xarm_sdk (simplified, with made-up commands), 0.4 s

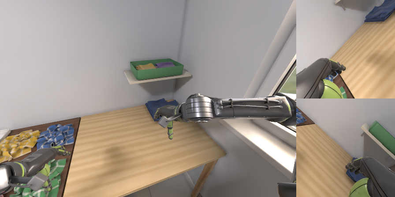R 436 -204 1086, 14 3 -99, 98 16 15, 96, tips 15 -11 124, 21 104 125, 4 104 125, -12 105 122, -28 103 103. L 416 215 1019, 12 -4 -99, -95 28 -13, 96, tips 15 10 124, 21 -104 125, 4 -104 126, -13 -105 122, -28 -103 103. Base. Head -18 32. Camera 107 -28 1460, 81 -26 -53, -31 -95 0
right.set_servo_cartesian([435.6, -204.0, 1085.9, 171.5, -0.3, 99.6])
right.set_gripper_position(850)
right.move_thumb(15.0, -10.6, 123.5)
right.move_index(21.0, 103.8, 124.7)
right.move_middle(3.8, 104.4, 125.5)
right.move_ring(-12.4, 104.7, 121.7)
right.move_little(-27.8, 102.8, 103.1)
left.set_servo_cartesian([416.1, 214.6, 1019.4, -172.7, -0.1, -106.2])
left.set_gripper_position(850)
left.move_thumb(14.9, 10.2, 123.6)
left.move_index(21.1, -103.8, 124.9)
left.move_middle(4.0, -103.8, 125.7)
left.move_ring(-12.9, -104.7, 122.0)
left.move_little(-28.0, -103.0, 103.0)
base.move(0.0, 0.0, 0.0)
head.move(-18.0, 32.0)

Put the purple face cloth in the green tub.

right.set_servo_cartesian([433.6, -203.4, 1084.1, 171.5, -0.3, 99.7])
right.move_thumb(15.1, -10.1, 123.9)
right.move_index(21.0, 104.0, 124.6)
right.move_middle(3.9, 104.6, 125.5)
right.move_ring(-12.4, 104.8, 121.7)
right.move_little(-27.8, 103.0, 103.1)
left.set_servo_cartesian([416.1, 214.3, 1019.3, -172.8, -0.1, -106.2])
left.move_thumb(14.8, 10.3, 124.1)
left.move_index(21.0, -103.2, 124.9)
left.move_middle(4.1, -104.0, 125.7)
left.move_ring(-12.9, -104.6, 122.0)
left.move_little(-27.9, -102.8, 103.2)
base.move(-0.1, 0.0, 0.0)
head.move(-18.0, 32.1)
